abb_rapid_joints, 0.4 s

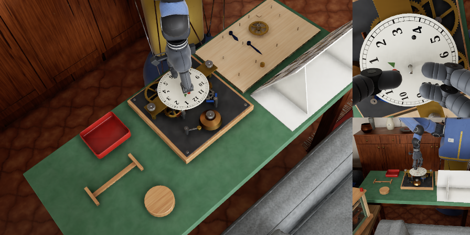R joints 133 40 -130 117 -68 26 -15, 669 -262 953, -5 0 -100, -99 9 5, 23, tips 0 -24 159, 15 22 160, -15 22 161. Torso joints 551. Camera 1396 -490 1929, -52 13 -84, 39 91 -10
MoveAbsJ [132.8,40.4,-130.1,116.7,-68.4,26.4,-15.3], vmax, fine, tool0;
g_MoveTo 23.1;
Set_thumb [0.0,-23.5,159.4];
Set_index [15.2,22.2,160.4];
Set_middle [-15.2,22.0,160.9];
Set_torso [550.7];

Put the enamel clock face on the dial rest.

g_MoveTo 152.3;
Set_thumb [0.0,-118.8,156.8];
Set_index [15.2,116.8,160.9];
Set_middle [-15.2,117.0,160.5];
